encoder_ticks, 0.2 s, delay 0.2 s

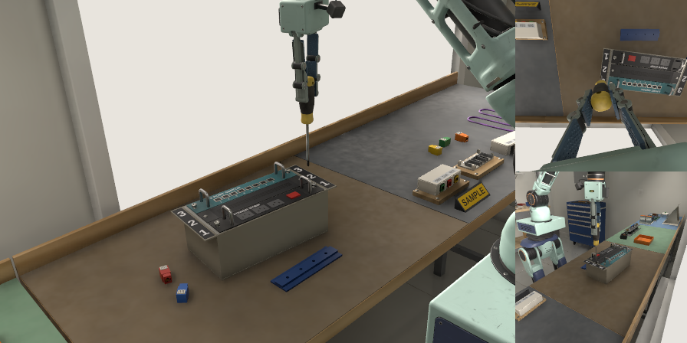R joints -1 42 -31 66 20 78 -43, 607 -161 298, -1 0 -100, -28 96 0, 31. Torso joints 451. Base. Camera -154 602 639, 70 -57 -44, -65 -76 -6
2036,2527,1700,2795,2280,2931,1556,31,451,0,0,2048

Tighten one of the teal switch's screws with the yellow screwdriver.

2077,2529,1804,2750,2216,2943,1050,0,451,0,0,2048
